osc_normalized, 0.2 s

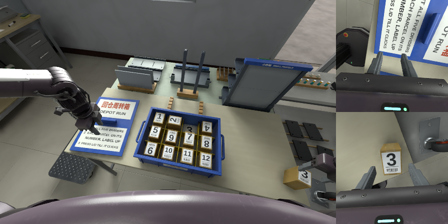R 243 -600 914, 0 0 -100, -54 -84 0, 72. L 433 323 963, 0 0 -100, 100 0 0, 40. Base. Head 0 54. Camera 127 -1 1514, 59 0 -81, 0 -100 0

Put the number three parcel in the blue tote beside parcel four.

[-0.008, 0.008, -0.112, 0.000, 0.000, 0.000, -0.30, 0.000, 0.000, 0.000, 0.000, 0.000, 0.000, 0.28, 0.000, 0.000, 0.000, 0.000, 0.000]
